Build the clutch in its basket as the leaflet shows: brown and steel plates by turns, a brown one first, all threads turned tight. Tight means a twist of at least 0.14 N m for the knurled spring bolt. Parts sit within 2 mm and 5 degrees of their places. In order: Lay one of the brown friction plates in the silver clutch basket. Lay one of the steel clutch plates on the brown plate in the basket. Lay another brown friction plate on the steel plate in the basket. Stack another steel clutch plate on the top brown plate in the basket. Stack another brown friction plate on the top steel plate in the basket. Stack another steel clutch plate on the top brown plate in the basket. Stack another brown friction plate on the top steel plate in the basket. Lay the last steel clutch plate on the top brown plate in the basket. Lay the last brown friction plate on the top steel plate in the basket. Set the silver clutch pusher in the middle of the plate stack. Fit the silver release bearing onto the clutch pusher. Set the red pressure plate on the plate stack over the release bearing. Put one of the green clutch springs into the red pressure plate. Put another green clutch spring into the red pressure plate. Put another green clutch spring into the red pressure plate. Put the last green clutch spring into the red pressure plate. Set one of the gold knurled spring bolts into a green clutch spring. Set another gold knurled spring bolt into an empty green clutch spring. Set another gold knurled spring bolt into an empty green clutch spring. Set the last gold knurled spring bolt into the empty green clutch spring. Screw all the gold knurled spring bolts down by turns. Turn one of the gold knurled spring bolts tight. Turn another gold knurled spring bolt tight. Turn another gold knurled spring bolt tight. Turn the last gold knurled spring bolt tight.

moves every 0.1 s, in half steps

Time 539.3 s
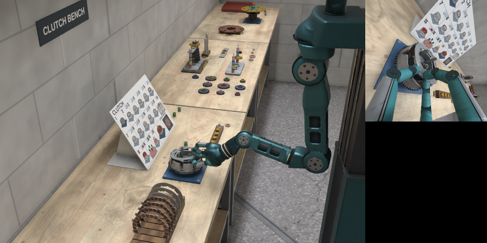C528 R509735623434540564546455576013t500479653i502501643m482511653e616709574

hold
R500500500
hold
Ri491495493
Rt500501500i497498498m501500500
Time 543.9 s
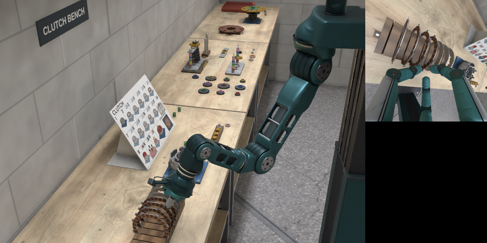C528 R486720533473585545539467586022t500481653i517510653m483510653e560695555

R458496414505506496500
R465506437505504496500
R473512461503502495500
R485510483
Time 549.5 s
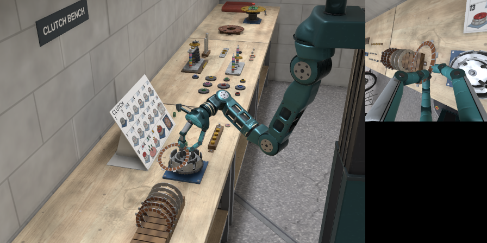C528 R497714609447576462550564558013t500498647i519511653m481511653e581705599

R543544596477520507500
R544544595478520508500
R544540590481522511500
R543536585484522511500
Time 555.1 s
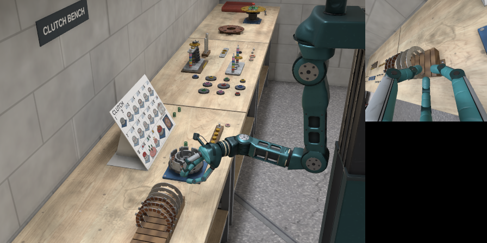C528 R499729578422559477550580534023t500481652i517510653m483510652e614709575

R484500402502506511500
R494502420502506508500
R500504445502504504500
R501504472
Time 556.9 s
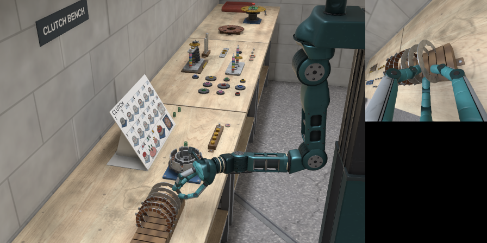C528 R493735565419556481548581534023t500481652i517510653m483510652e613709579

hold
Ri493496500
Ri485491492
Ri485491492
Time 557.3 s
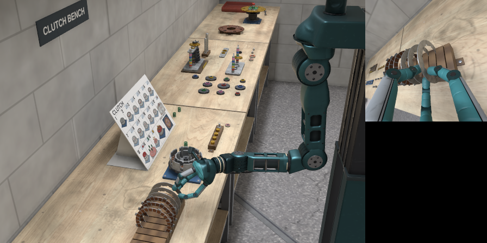C528 R492735565419556481548581534015t500481652i507504649m483510652e613709579

Ri486492490
Ri487492489
Ri487492489
Rm501499500
Ri487493489
hold
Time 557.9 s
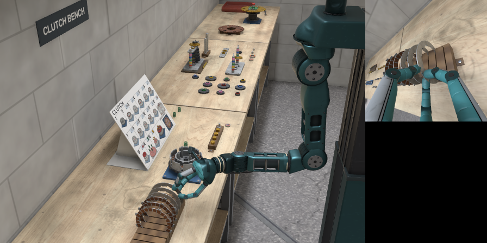C528 R492735566419556481548581534013t500479653i503502645m482510653e613709579

Rt500502499m502498499
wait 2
R502490501
R501476503
R501454503
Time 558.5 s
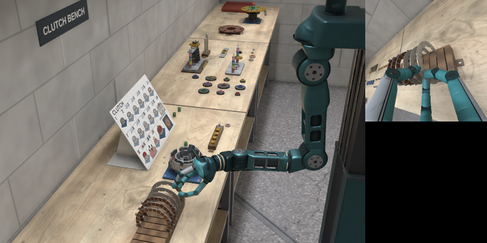C528 R493732566419556481548581534013t500479653i503501645m482510653e613709579

R501440503502500501500
R506440513514500500500
R513454528527500498500
R516472539535500497500
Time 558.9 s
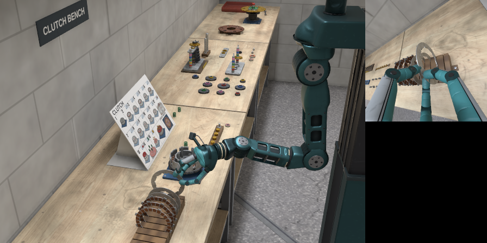C528 R494721570420558488548576544013t500479653i502501644m482510653e614709579

R515484540538500496500
R512490541538502496500
R511492543539502494500
R510492544540502493500
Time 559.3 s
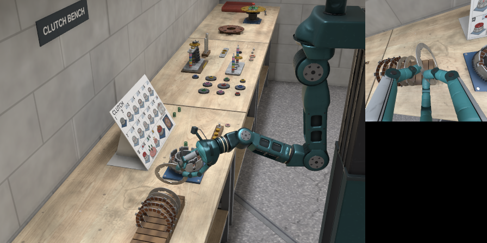C528 R497719579422562505551559562013t500479653i502501644m482510653e615709578

R509490546539504492500
R509492549537504490500
R510492551537506490500
R510492551538506489500
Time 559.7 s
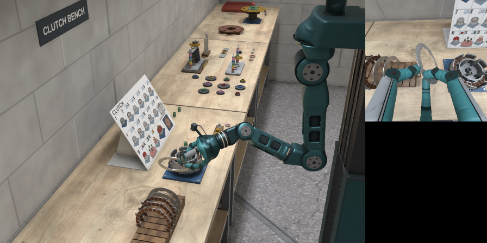C528 R499718590426563525557537574013t500479653i502501644m482510653e613709578

R509490553538506489500
R509488553536508488500
R510490554537508486500
R511490553536510485500
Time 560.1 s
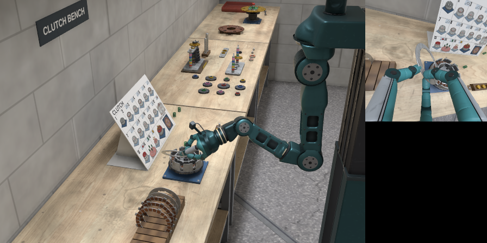C528 R501716601434560545563511577013t500479653i502501644m482510653e610710578

R510490554536510485500
R510492551534510484500
R509498549535510482500
R509506546535510482500
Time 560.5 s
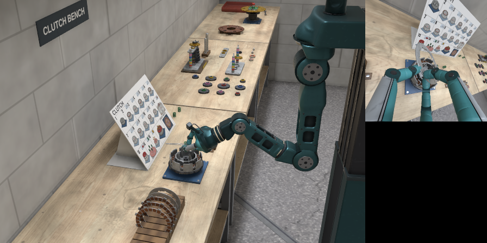C528 R503714612444554563568485572013t500479652i502501644m482510653e606710579

R508518543534508481500
R510536537532506480500
R510550528529506481500
R513554518524504485500
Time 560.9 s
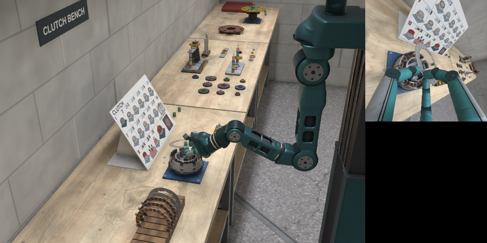C528 R505722620454545577567461563013t500479652i502501644m482510653e606710579

R511546509516500489500
R507528504509500494500
hold
R500500500500500500500
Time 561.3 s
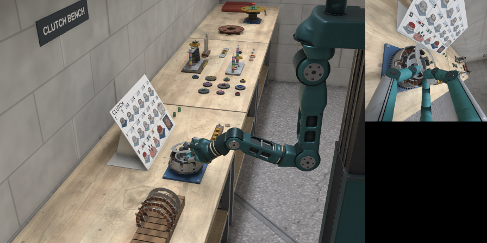C528 R506727621456542579566455561013t500479652i502501644m482510653e607710579

hold
hold
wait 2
R501514498502496501500
R501528498503494502500
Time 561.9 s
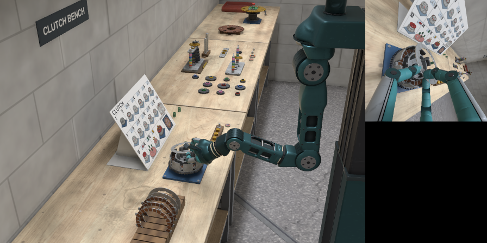C528 R506729621454542579565455561013t500479652i502501644m482510653e608710579

R503536499
R501532498502498501500
R501526498
R500518500
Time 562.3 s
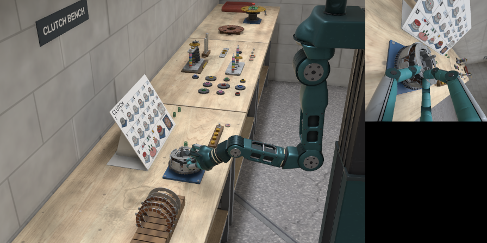C528 R507735621453541578564455562013t500479652i502501644m482510653e610710579

R500508500
hold
hold
R500498500t500501500i494497496m501499500
Rt500501500i499500500m501500500
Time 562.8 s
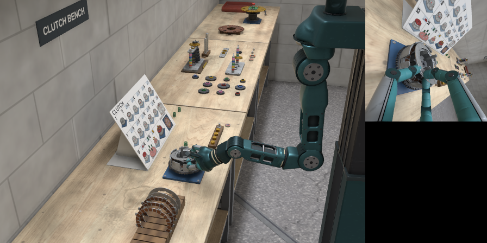C528 R507735621453541578564455562013t500479653i502501644m482510653e610710579

R501496498t500500499m500500499
Rt500500499i499499499m500500499
R502498497493500496500
R503498495487502491500t500501500m501500500
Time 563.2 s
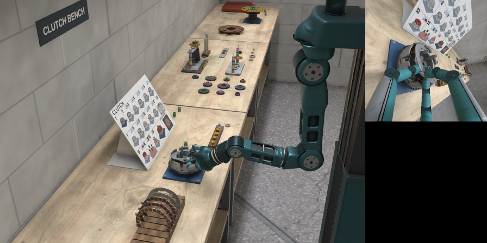C528 R507735621453541578564455562015t500479652i504502646m481511653e610710579

R503496492479502489500i508505506m503498499
R504498491474502485500t500505498i504502504m508496497
R504498491470502483500t500508496i501500500m512493494
R504498491470502483500t500500501i508505503m499500501
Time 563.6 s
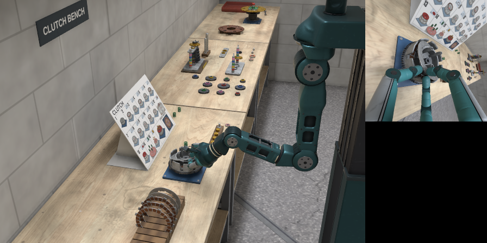C528 R508735618459559570560460569010t500484650i508505649m488507650e605710579

R504498493469504482500
R504500493471504482500
R503504495476502485500
R503512495483500489500
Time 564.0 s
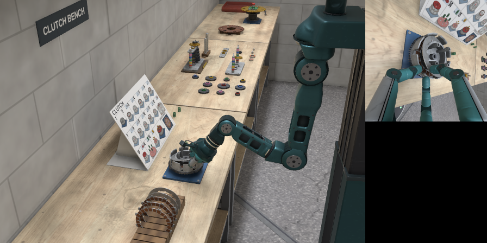C528 R509736617469576557557467575021t500481653i516509652m484509653e597710581

R501522498
R501528498
R501522498
R502512497
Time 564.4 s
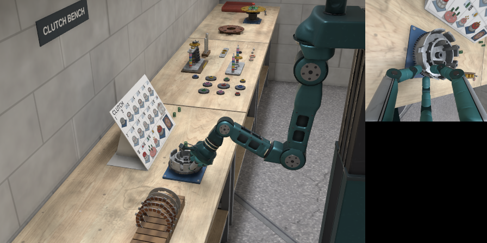C528 R509740616471579554557469576022t500481653i516509653m483510653e597710581

hold
hold
hold
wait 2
R500478493
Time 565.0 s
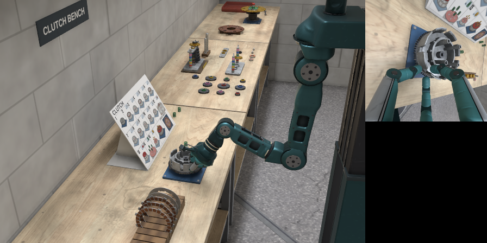C528 R509741616470579554557469576022t500481653i516509653m483510653e597710581

R500460481498498499500
R491454451498496496500
R481464422495492492500
R470470402494490491500
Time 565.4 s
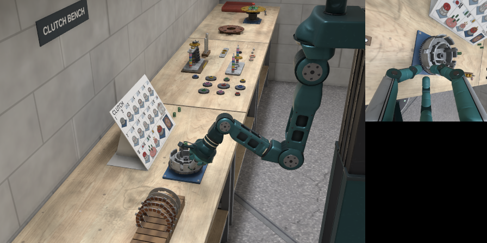C528 R508733607471580552554469578022t500481653i516509653m483510653e593710581

R468474398494490491500
R465478399495492492500
R465478399496494495500
R463478398496494495500
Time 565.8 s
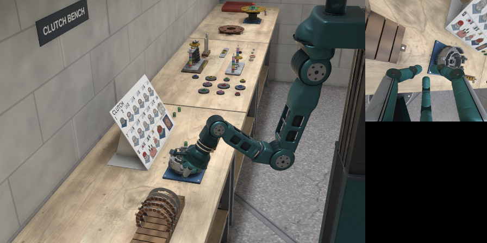C528 R501728586472583548547468582022t500481653i516509653m483510653e582708578

R463478398496494495500
R463478398496496495500
R465476399498496496500
R466476397
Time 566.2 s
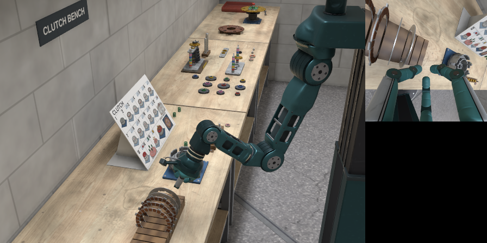C528 R494724564474585546544468584022t500481653i516509653m483510653e570703570

R466476397499498497500
R465478399499498497500
R462480400499498497500
R462490404502498497500
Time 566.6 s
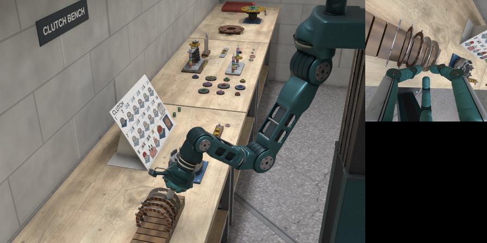C528 R488720546475585546542467585022t500481653i516509653m483510653e560696559

R461498413503498495500
R467510436503500495500
R475516460504500498500
R487514482
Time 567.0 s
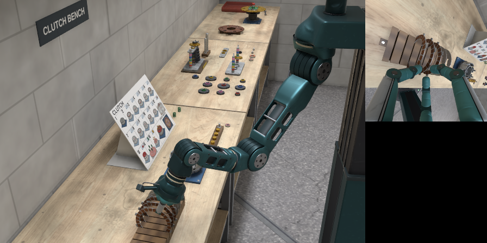C528 R480720530478584549541463583022t500481653i516509653m483510653e553688549

R495506497500498500500
R499500502
hold
hold
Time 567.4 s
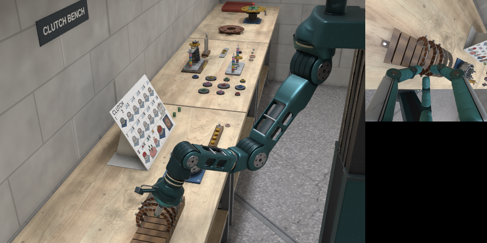C528 R479721529477584549540463584022t500481653i516509653m483510653e552687549

hold
hold
R493516503
R488532504
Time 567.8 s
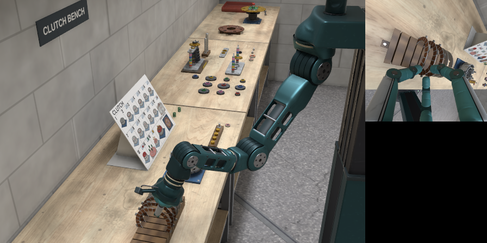C528 R479722529477584548540463584022t500481653i516509653m483510653e552687549

R487536506
R489528502
R491520499
R494510494
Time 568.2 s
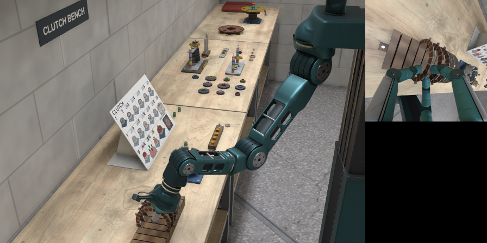C528 R476728530478584549540463584022t500481653i516509653m483510653e552687550

R496504495
hold
hold
hold
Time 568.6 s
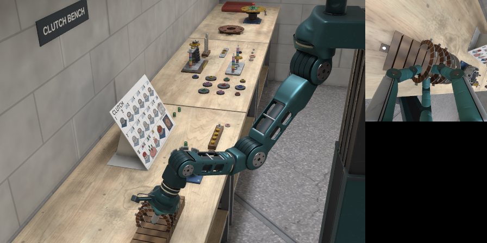C528 R476729529477584548540463584022t500481653i517510653m483510653e551687549

Rt500518495
Rt500521491
Rt500521489
Rt500521487
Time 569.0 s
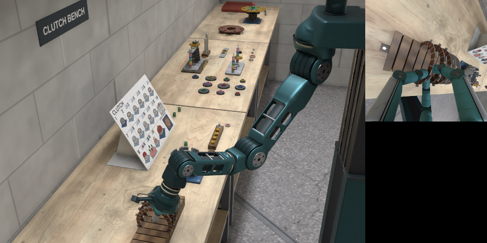C528 R476729529477585548540463584014t500496647i518510653m482510653e551687549

Rt500520487m502499499
Rt500520486i497499499
Rt500520485i496499498m504499498
Ri495498498m505498498
Ri494498498m506498498
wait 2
R500490500
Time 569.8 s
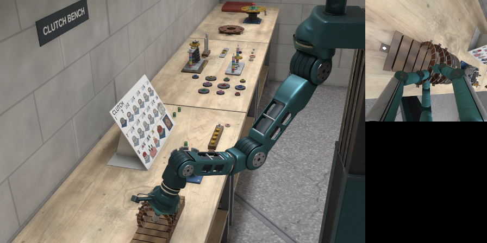C528 R476729529477585548540463584013t500499647i519511653m481511653e551687549

R499476497
R499454497
R498434499497500501500
R498414506489502502500
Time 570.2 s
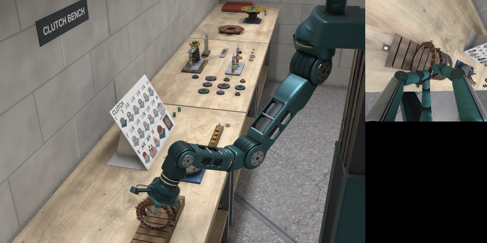C528 R476719529477585547540464584013t500499647i519511653m481511653e550685549

R497402515481502504500
R498410529471500508500
R497426546466500509500
R499446561462500511500
